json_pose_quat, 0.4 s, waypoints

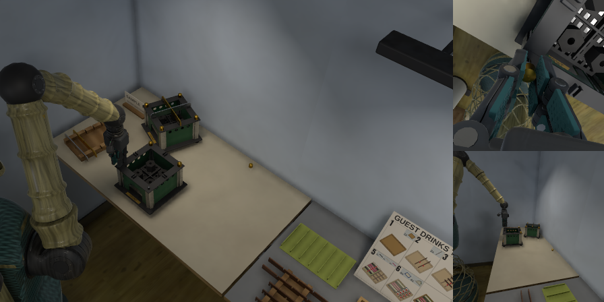R 567 -298 967, 0 0 -100, -44 -90 0, 14. Base. Camera -675 -596 2332, 69 -7 -72, -2 -100 8
{"arm": {"position": [0.567, -0.298, 0.967], "rotation": [0.000, -0.974, 0.227, 0.001], "gripper": 0.014}, "base": [0.000, 0.000, 0.000]}

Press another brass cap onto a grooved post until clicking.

{"arm": {"position": [0.569, -0.297, 0.956], "gripper": 0.000}}
